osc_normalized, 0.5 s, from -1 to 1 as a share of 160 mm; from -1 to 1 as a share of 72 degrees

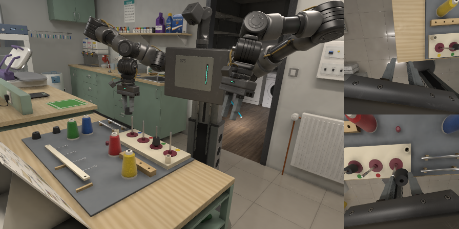R 377 -225 164, 0 0 -100, -3 -100 0, 32. L 472 310 266, 19 -10 -98, -48 -88 0, 30. Base. Camera 1160 506 476, -82 -49 -30, -53 85 4

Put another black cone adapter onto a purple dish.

[0.000, 0.131, -0.058, 0.000, 0.000, 0.000, 0.99, 0.000, 0.000, 0.000, 0.000, 0.000, 0.000, 0.46, 0.000, 0.000, 0.000]
